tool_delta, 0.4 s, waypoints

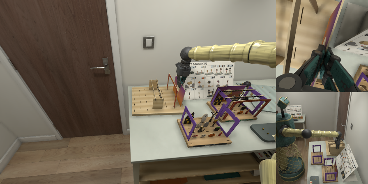R 313 518 759, 0 100 0, 100 0 5, 3. Base. Camera 674, 0 61 79, 100 0 0

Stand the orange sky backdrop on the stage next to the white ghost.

R499500468500500500497 B500500500
